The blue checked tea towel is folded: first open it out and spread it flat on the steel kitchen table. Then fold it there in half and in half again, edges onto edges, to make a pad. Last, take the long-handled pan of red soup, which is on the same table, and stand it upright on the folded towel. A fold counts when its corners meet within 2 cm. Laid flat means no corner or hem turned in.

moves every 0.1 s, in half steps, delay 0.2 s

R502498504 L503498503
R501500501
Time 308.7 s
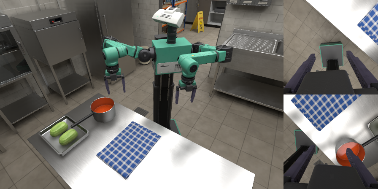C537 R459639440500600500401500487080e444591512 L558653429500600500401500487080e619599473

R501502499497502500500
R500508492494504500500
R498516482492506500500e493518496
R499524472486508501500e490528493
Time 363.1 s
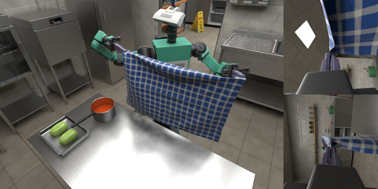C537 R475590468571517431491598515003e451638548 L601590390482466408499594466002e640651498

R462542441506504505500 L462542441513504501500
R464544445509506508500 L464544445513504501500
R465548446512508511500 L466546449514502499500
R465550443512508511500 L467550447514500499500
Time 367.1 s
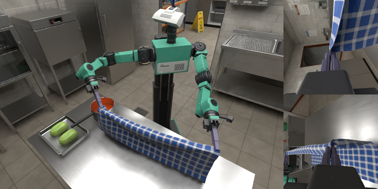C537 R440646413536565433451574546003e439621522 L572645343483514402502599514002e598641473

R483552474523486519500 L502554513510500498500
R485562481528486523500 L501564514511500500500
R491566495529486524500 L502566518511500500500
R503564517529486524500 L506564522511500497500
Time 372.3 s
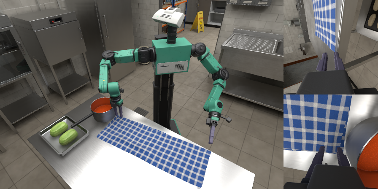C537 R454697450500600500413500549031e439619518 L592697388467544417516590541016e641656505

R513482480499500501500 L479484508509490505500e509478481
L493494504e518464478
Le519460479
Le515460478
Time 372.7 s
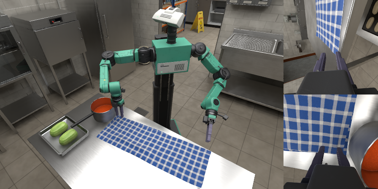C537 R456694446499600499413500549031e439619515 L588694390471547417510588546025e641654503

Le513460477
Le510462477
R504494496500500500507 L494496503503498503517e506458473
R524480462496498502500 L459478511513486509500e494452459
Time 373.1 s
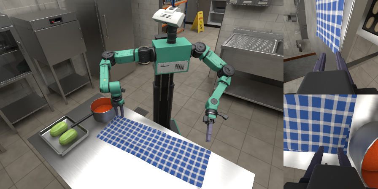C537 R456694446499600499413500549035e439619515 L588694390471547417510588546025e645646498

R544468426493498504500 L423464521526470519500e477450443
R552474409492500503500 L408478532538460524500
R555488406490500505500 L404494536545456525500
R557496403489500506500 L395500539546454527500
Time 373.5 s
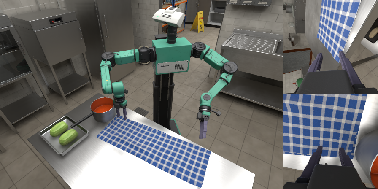C537 R462689435497600496413500549042e440617507 L577689393478555419494582557042e644636490

R560498400489500506500e549486403 L391500541545452525500
R563500397487500505500e559486404 L390500542545452525500
R563502397487500505500 L390500545545452528500
R560504400487500505500 L394502543545452528500
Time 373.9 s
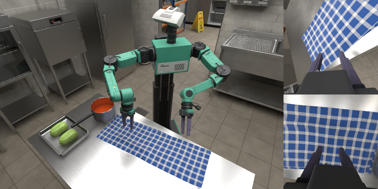C537 R474689413494599490413499549042e447615486 L554689400491577436457555572042e627635477

R556506407489498506500 L400506540543452527500
R551514416489498506500 L407514539536460523500
R545524425490500505500 L415522536529468519500e409496500
R539538438492500503500 L427532528523474516500e421494506
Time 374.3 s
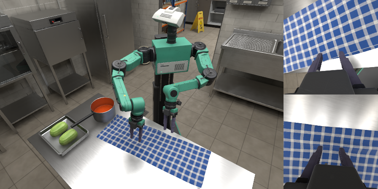C537 R485690394490598484413499548042e462615468 L534690408493591459428523565042e603636471

R532546448492500503500 L441540522520476513500
R519546468 L465544514513486509500
R507540490 L488538508
R501526501 L502524504499500501500
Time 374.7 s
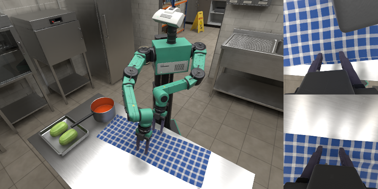C537 R494699378488597478413500549042e480621459 L516699414488597477413501549042e585636473

R502512504 L503510503
L503504503
R499504504
hold
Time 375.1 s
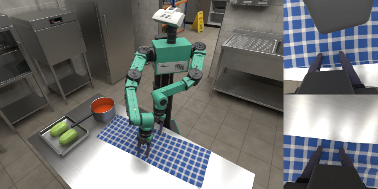C537 R495704377487597477413500549042e484625458 L516704415487597477412500548042e582638475

hold
L501502501
L501504501
hold
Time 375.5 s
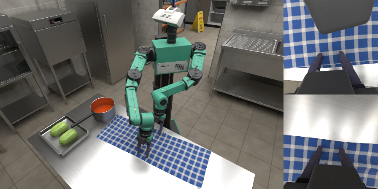C537 R495704377487597477413500548042e484626458 L516704414487597477412500548042e581638475

hold
R499506504500500500490 L503506503500500500490
R500508506500500500490 L503508503500500500490
R499508504501500501490 L503508503500500500490
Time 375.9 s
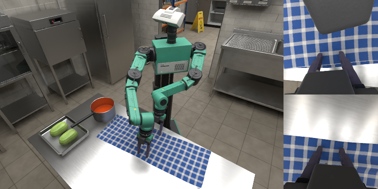C537 R495704377487596477413500548042e484626458 L516704415487596477412500548042e581638475

R499508501503500500490 L503508500501500499490
R499508501501500499490 L503508500501500499490
R500508503500498500490 L504508501500500500490
R499508501500500500490 L503508503501500501493
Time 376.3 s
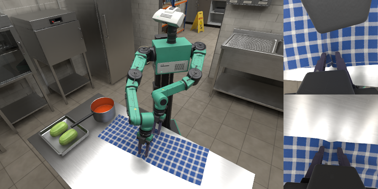C537 R495704378487597477413500549032e485626458 L516704415487596477412500548022e581638475

R499506501501500501490 L503508500503500500493
R497506500501500501493
R497506500500500500494
R496506502500500500495
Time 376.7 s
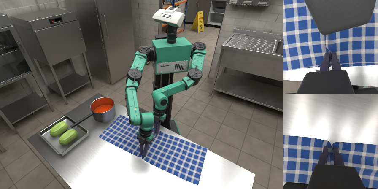C537 R495704378488597477412500548004e485626458 L516704415487596477413500548005e581638475

hold
hold
hold
hold
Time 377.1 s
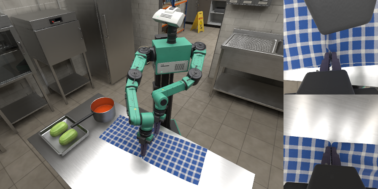C537 R495704378488597477412500548002e485626458 L516704415487596477413500548005e581638475

L503508503500500500503
L503508503500500500495
hold
L501508501
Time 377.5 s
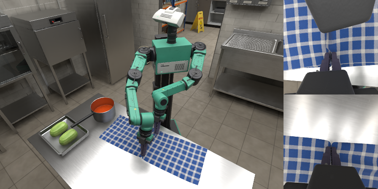C537 R495704378488597477412501548002e485626458 L516704415487596477413500548005e581638475

hold
hold
hold
R496498502 L501498501
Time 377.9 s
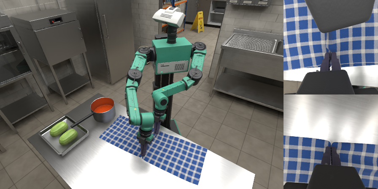C537 R495704378488597477412501548002e485626458 L516704415487596477413500548004e581638475

R496488502500500500500 L501488501
R499466501499500499500 L501466501
R500444503497500497500 L503444506
R504430504497498497500 L506430508
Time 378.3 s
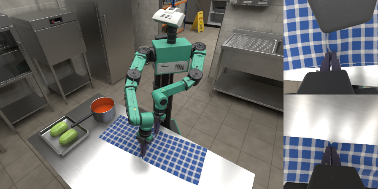C537 R495703377488597477412501548002e484625458 L516702414487596477413500549004e582638475

R509424503497498494500 L509424508
R513418495494500495500 L517418499e514462485
R519410488493500493500 L525412491500500500500
R532400483490498493500 L536402485500502500500
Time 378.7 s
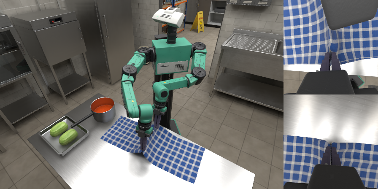C537 R496688377492596475412505547002e478618459 L517687415487596477413500549004e585634472

R542394479486498492500 L545396481499502501500
R546390477484500491500 L552394480497502500500
R547390478485500489500 L553394478497502500500
R547392476485500489500 L552396477497502500500
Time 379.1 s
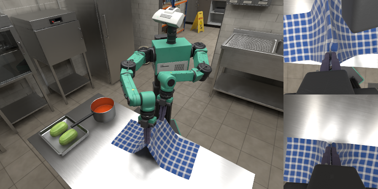C537 R502670373497595468412512546002e478611460 L523669411486596476413499549004e591625469

R549396474484500491500 L553400475497502500500
R555406470481500491500 L560410471496502502500e515446498
R563420468478500491500 L567422466493502502500
R567436466473500488500 L571436465490502502500
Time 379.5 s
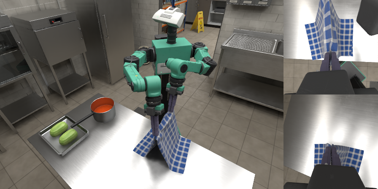C537 R512648367504591459413523544002e483603459 L534647405485595474414500551004e595615468

R567448466470500488500 L574450465487502502500
R567456466468500487500 L574458462486502501500
R568462465468500487500e523496496 L574464462486502501500
R571464465468500487500e530500495 L575466463486502503500
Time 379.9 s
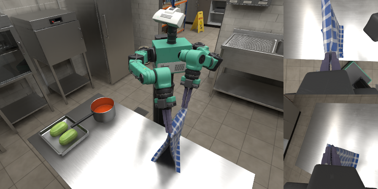C537 R527632358511580441416539537002e490600458 L550631395482593467415503552004e602608468

R565466468473500488500e537500496 L571468465487502502500
R539484484484502494500e527504495 L545484481
R507502504499502499500 L511502502501502499500
R474520522513502504500 L477520522508502497500
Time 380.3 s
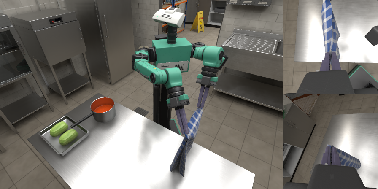C537 R540626351517567427420552529002e495599457 L564625387480589459416506554004e610606469

R453530533522502509500 L453530533513502498500
R445536536526504510500 L446536537515502498500
R448540539527504512500 L450538539515502498500
R449544540527502512500 L453544538510502498500
